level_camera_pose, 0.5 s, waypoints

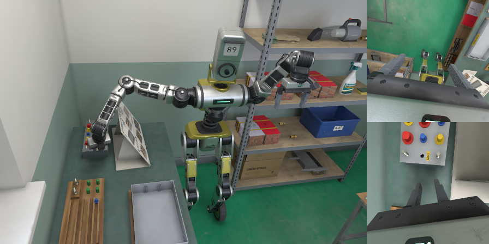R -398 1006 1174, -19 93 32, 87 0 49, 32. L 493 564 1017, 0 100 0, -98 0 -21, 110. Base. Camera 1109, 4 56 83, 100 -7 0
R401751543481593532587500549032 L623641504500600500402500479110 B500500500

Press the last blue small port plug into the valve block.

R408756495472595516552501585032
